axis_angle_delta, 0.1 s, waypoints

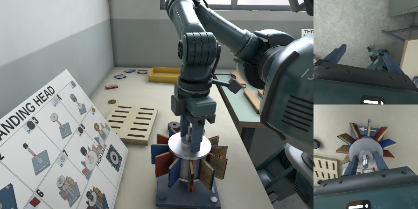R 343 15 142, 0 -1 -100, -17 98 -1, 47. L -4 561 175, -1 0 -100, 84 -54 -1, 110. Base. Camera 472 428 449, -11 -88 -45, -99 12 0

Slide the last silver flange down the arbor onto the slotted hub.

right position: 0.0 0.0 -0.1; rotation: 0.97 0.04 -0.26 0.4; gripper: 5.2
left position: 0.0 0.0 0.1
base: 0.0 0.0 0.0
